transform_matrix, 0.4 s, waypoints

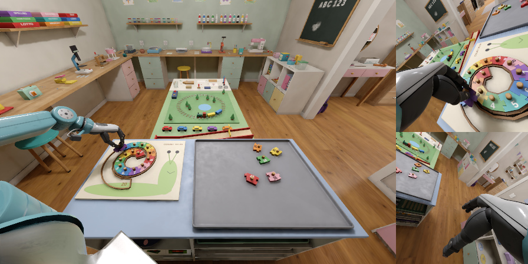R 311 -480 352, 0 0 -100, 100 0 0, 96, tips 15 -12 123, 21 106 124, 4 106 125. L 371 585 74, 0 -14 -99, -98 20 -2, 3, tips 15 -37 124, 24 -56 126, 6 -55 125. Base. Head 29 41. Camera 176 42 528, 66 37 -65, 49 -87 0
right matrix: -0.001 1.000 0.001 0.311 1.000 0.001 0.002 -0.480 0.002 0.001 -1.000 0.352; gripper: 0.096; thumb: 0.015 -0.012 0.123; index: 0.021 0.106 0.124; middle: 0.004 0.106 0.125
left matrix: -0.198 -0.980 -0.004 0.371 -0.970 0.197 -0.144 0.585 0.142 -0.025 -0.990 0.074; gripper: 0.003; thumb: 0.015 -0.037 0.124; index: 0.024 -0.056 0.126; middle: 0.006 -0.055 0.125
base: 0.000 0.000 0.000
head: 0.514 0.710

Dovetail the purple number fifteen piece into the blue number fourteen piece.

right matrix: -0.001 1.000 0.001 0.311 1.000 0.001 0.001 -0.481 0.001 0.001 -1.000 0.352
left matrix: -0.337 -0.941 -0.029 0.353 -0.926 0.336 -0.169 0.613 0.168 -0.030 -0.985 0.059; gripper: 0.000; thumb: 0.015 -0.043 0.122; index: 0.023 -0.052 0.125; middle: 0.006 -0.053 0.125
